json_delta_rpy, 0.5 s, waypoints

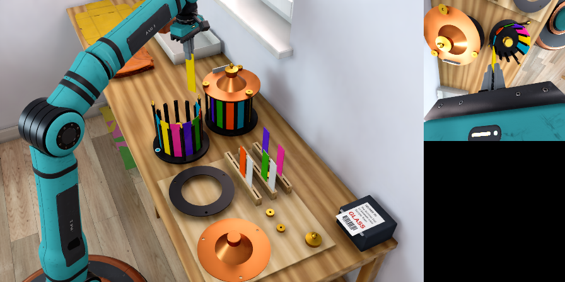R 671 235 347, 0 -1 -100, -93 -36 0, 2. Camera 84 -806 1072, 39 62 -68, 83 -56 -3

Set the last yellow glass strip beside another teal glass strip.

{"arm": {"position": {"x": -1.2, "y": 8.2, "z": -132.7}, "rotation": {"roll": 0.5, "pitch": 0.0, "yaw": 0.6}, "grip": 0.00}}
